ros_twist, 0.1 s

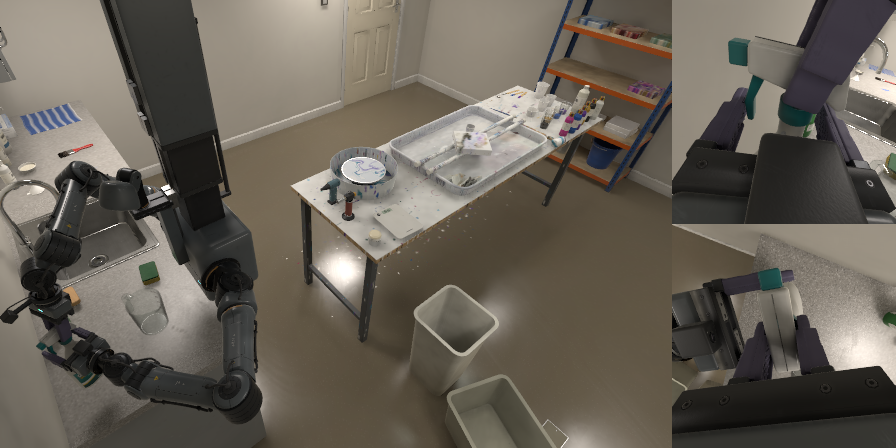R 480 80 342, 18 10 -98, 50 -87 0, 28. L 492 79 304, 50 -87 1, -87 -50 0, 75. Base. Camera 285 1003 1324, -47 -56 -68, -78 63 2

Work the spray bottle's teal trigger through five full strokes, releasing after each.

right_twist: {linear: {x: 0.000, y: 0.000, z: 0.000}, angular: {x: 0.00, y: 0.00, z: 0.00}}
right_gripper: {position: 0.000}
left_twist: {linear: {x: 0.000, y: 0.000, z: 0.000}, angular: {x: 0.00, y: 0.00, z: 0.00}}
left_gripper: {position: 0.083}
cmd_vel: {linear: {x: 0.000, y: 0.000}, angular: {z: 0.00}}
